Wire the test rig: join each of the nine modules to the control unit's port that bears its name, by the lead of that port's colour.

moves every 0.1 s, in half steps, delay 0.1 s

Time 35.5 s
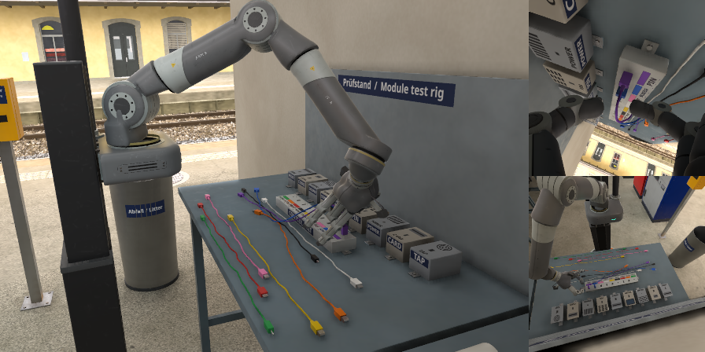C517 R556611526500577564413532461031t500472658i530622660m500526660r470623658e497484518

R488398518494496490500
R473416552498494496500i500502498
R455448587500492496500
R444480607500492496500
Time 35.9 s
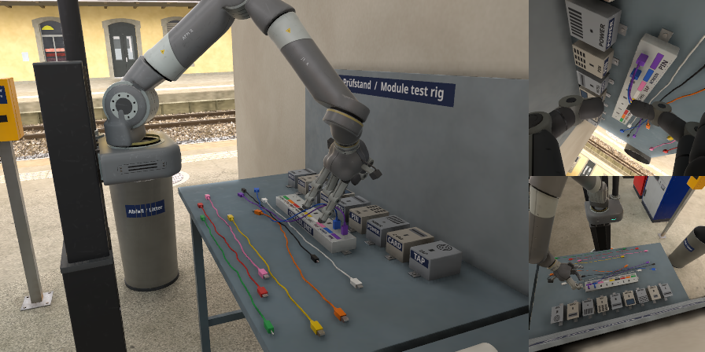C517 R553591530514580558422545457031t500472658i530623659m500526660r470624657e484465525

R442500611500490496500
R442508611500490496500
R442508611500490496500
R442508611500490496500
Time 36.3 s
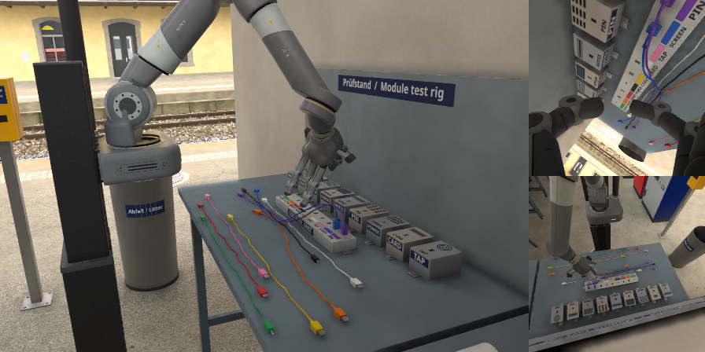C517 R541589554513580558427548451031t500472658i530623659m500526660r470624657e474456535

R442508609500490496500
R444506609500492496500
R442506609498492496500
R442508609498490494500
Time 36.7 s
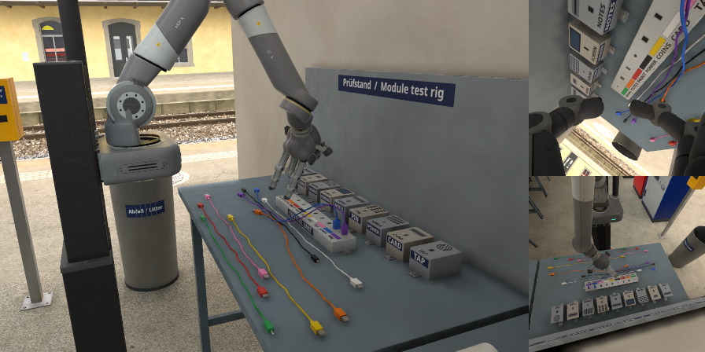C517 R530590576512580559431550447031t500472658i530623659m500526660r470624657e467452543

R442510609500490494500
R444518607500492496500
R447530603500494496500
R453550591500496496500
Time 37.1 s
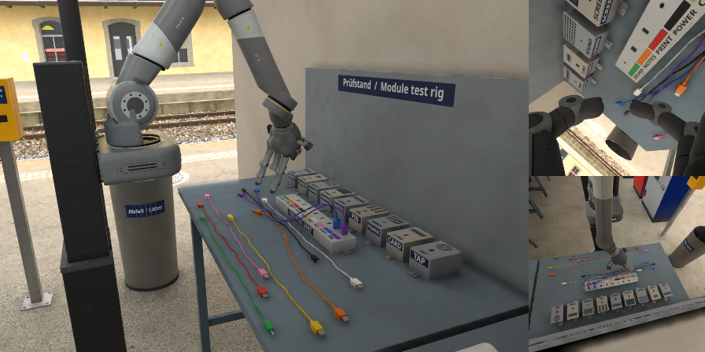C517 R516593603511580559438552441031t500472658i530623659m500526660r470624657e463451552

R463564571500496498500
R477562546
R488548524
R494526510
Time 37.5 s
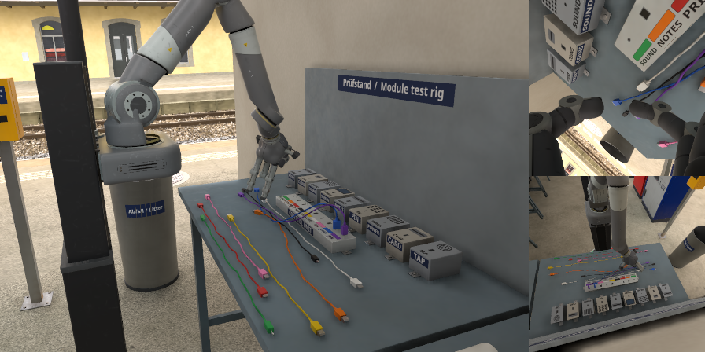C517 R508606620510580559440553439031t500472658i530623659m500526660r470624657e468458563

R498508502
hold
hold
hold
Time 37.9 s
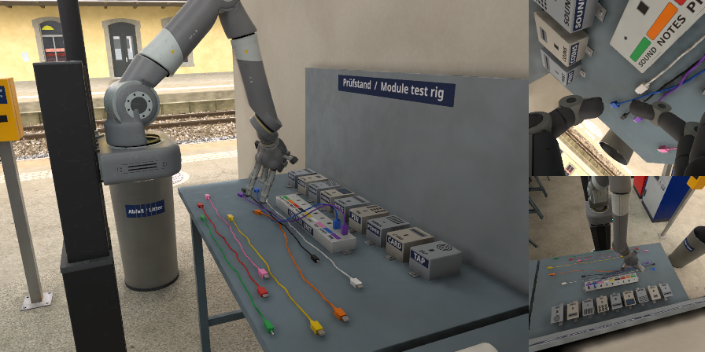C517 R507609621511580559440553440031t500472658i530623659m500526660r470624657e469461565

hold
R498516498
R498530494
R498534496
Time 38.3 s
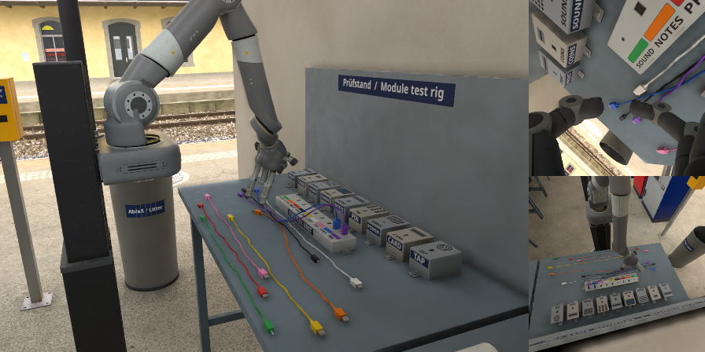C517 R506612620511580559440553440031t500472658i530623659m500526660r470624657e470462566

R500528500
R500522500500502500500
R500520498
hold
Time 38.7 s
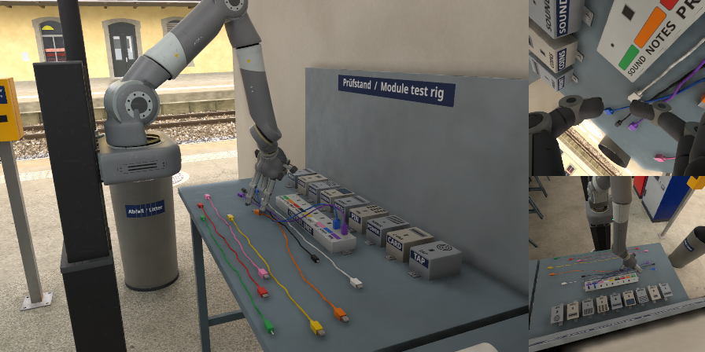C517 R506617620511580559440553440031t500472658i530623659m500526660r470624657e474467569

Ri500502498
R498504502
Ri500503497
hold
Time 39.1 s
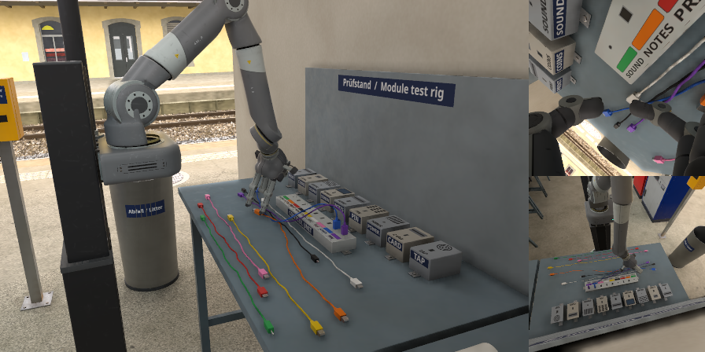C517 R506618620511581558440552439031t500472658i530623659m500526660r470624657e474467569

R498502502i500503496
R488502512
R478502522i500504496
R472504530i500504495
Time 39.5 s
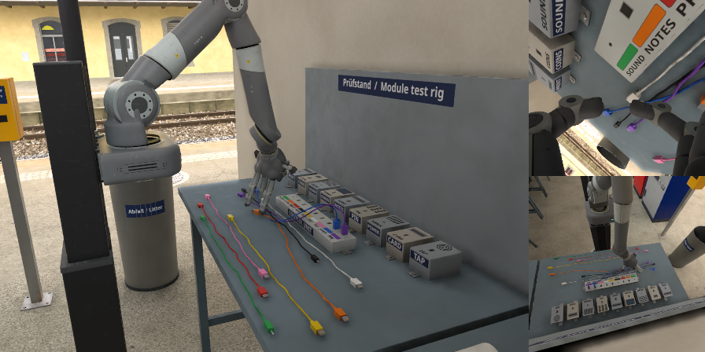C517 R505618621510581558440552439031t500472658i530623659m500526660r470624657e473467570

R472500532i500504495
R482490520i500504495
R494478508i500504495
R504460500i500504495
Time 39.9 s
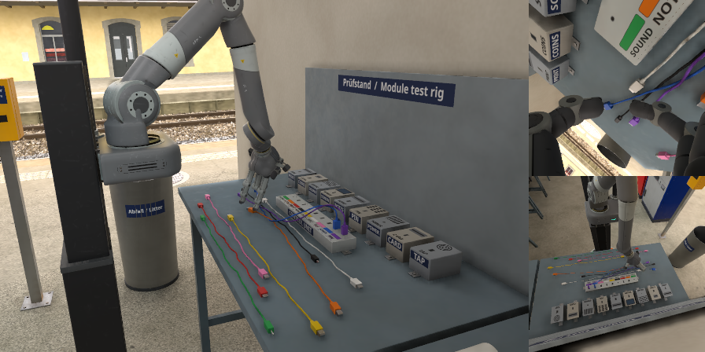C517 R501617626511581558440552439031t500472658i530623658m500526660r470624657e470466573

R508452498i500502497
R508468500i500502498
hold
Ri500503497
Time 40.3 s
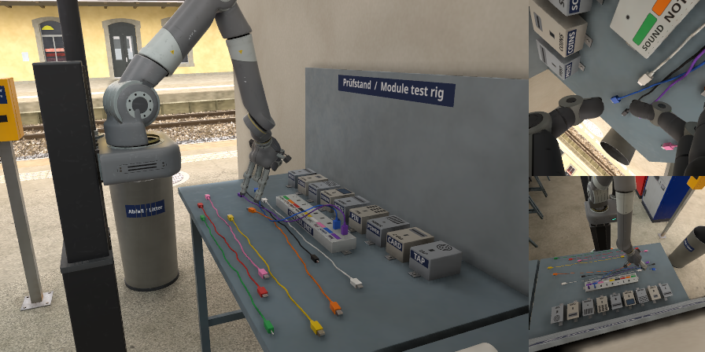C517 R502609626511580559440553440031t500472658i530621660m500526660r470624657e467461568

Ri500503497
R496494500t500503500i500504496m500497500
R490476502t500504498i500503497m500493497r500498502
R478456506500502504500t500502500i500505496m500498500r500501500
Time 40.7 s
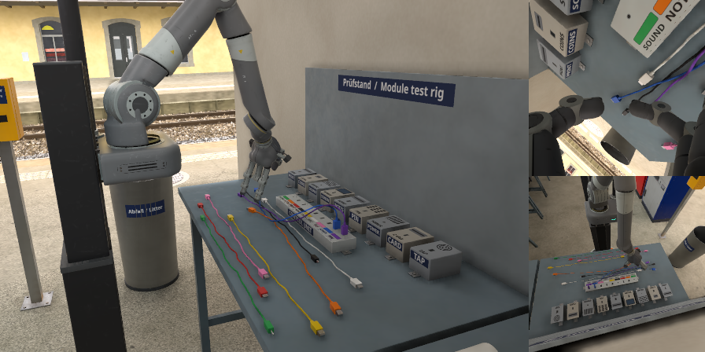C517 R501608626511580559440553440028t500473658i530620661m500524660r470624657e467460568

R450444513500506516500t500505498i500503497m500492497r500498502
R424448517498510530500t500500501i500505495m500502501r500501499
R404476525495514540500i500505496m500502501
R390508528495516546500i500503497
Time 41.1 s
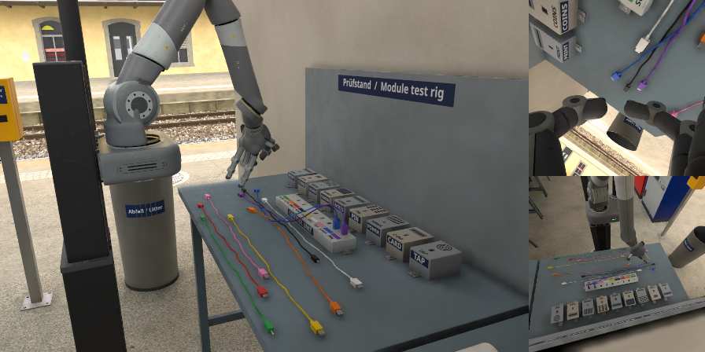C517 R488597630502581558429542444021t500476657i530620661m500520659r470623658e459452561

R386532530495516548500t500499500i500505496
R388544528495518548500i500502498
R392556526495516546500
R398566525497514542500
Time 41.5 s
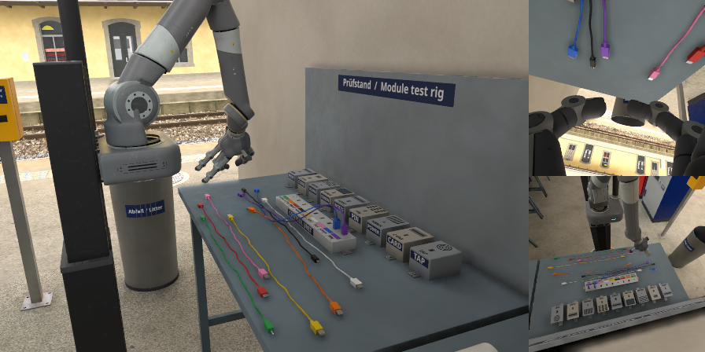C517 R463605636481580556412511454025t500475658i530624657m500523660r470625657e462455564

R410574523498510530500
R422574519498506518500
R440560513500502508500
R460544507
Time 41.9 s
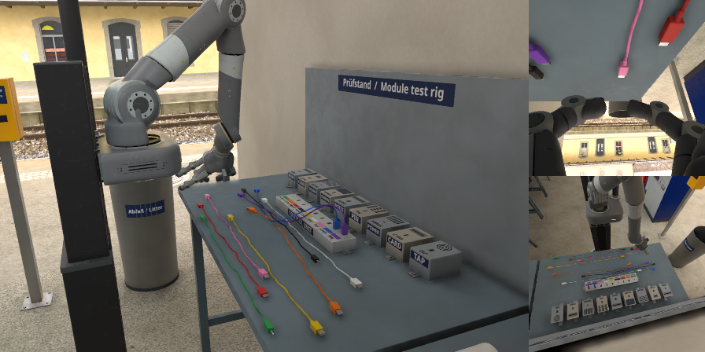C517 R445619641470577556409493460025t500475658i530624657m500523660r470625657e471470576

R480524502
hold
hold
hold
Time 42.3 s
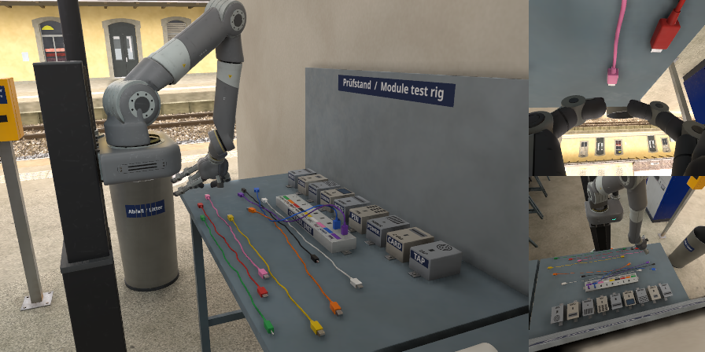C517 R440625642469576557409493460025t500475658i530625657m500523660r470625657e471476583

hold
hold
R498528508500504502500
R498554516500508502500
R498554514
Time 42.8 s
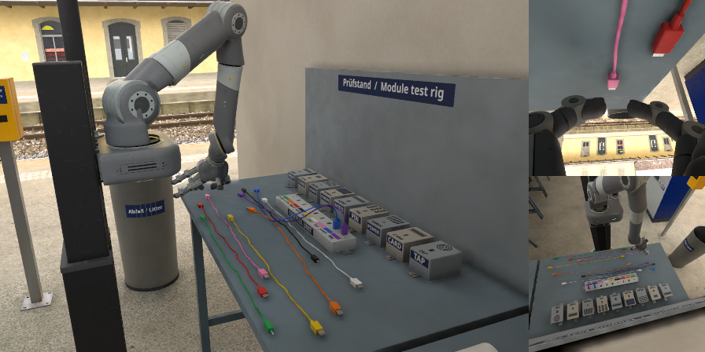C517 R440627643469576557408492461025t500475658i530625657m500523660r470625657e472478584

R498538506
R500524500
R500518500
R500514502
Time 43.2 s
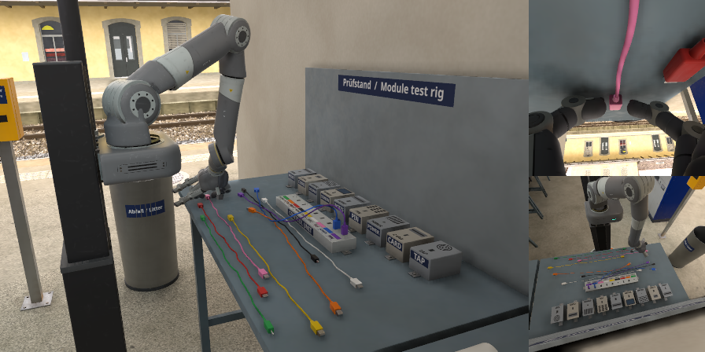C517 R439637644470576558407492463025t500475658i530625657m500523660r470625657e474487590

R498512500
R498510498
Rt500498503
hold
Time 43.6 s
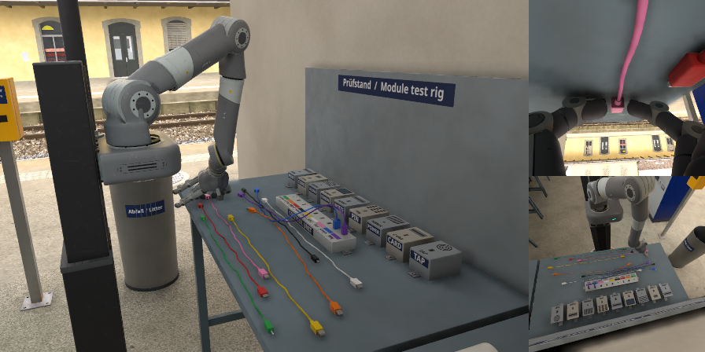C517 R440637645471576558407493463023t500476656i530625657m500523660r470625657e474488591

Rt500497504
Rt500501503m500496500
Rt500503502m500495500
hold
Rt500503502m500495500
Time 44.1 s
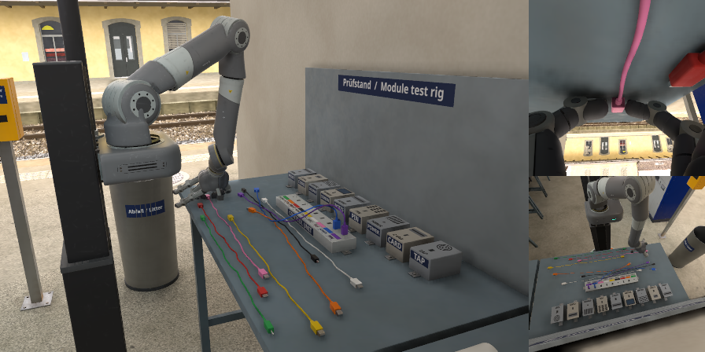C517 R440637645471576558407493463018t500478656i530625657m500519660r470625657e473488591

R494510496m500495500
Rm500495500
Rt500501500i500499501m500495497r500499501
Rt500509495i500494505m500483489r500494505
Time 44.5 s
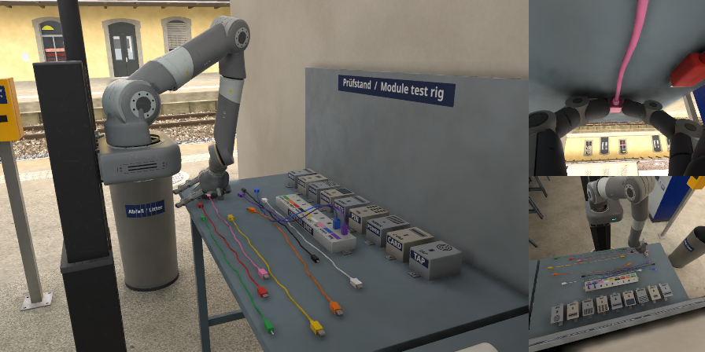C517 R440637645471576558407493463013t500479657i530625657m500516661r470625657e473488591

Rt500517491i500493506m500472480r500493506
Rt500519490i500492506m500470478r500492506
R494506496t500520490i500492506m500470479r500492506
R494494496i500492506m500469479r500492506
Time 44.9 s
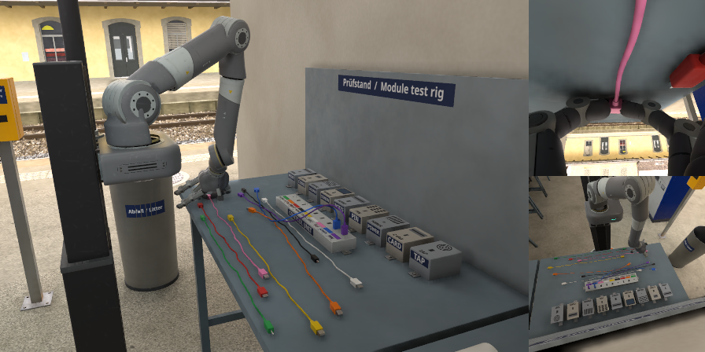C517 R440638645471576558407493463010t500481655i530617663m500514658r470617663e473488591

R496478498i500492505r500492505
R500454500t500518490i500492505m500470479r500492505
R502442498t500515492i500492505m500474483r500492505
R500460498t500511494i500492505m500479487r500492505
